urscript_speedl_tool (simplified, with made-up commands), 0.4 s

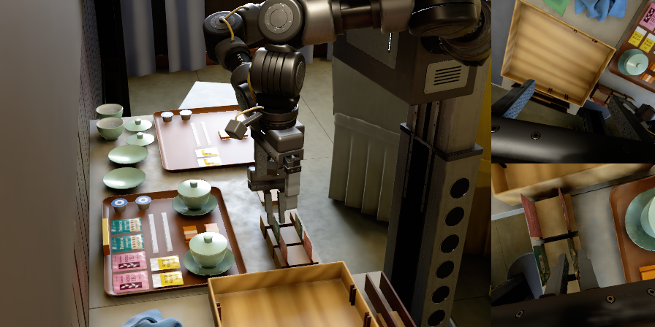R 68 862 1282, 7 94 -33, -98 0 -20, 16. L 51 604 1003, 0 100 0, -39 0 92, 110. Base. Camera 949, 0 49 87, 100 0 0

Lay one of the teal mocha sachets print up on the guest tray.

right: speedl(in_tool([0.000, -0.002, 0.019, 0.00, 0.00, 0.00]), a=5)
right: rq_move(255)
left: speedl(in_tool([0.000, 0.000, 0.000, 0.00, 0.00, 0.00]), a=5)
left: rq_move(0)
set_base([0.000, 0.000, 0.000])
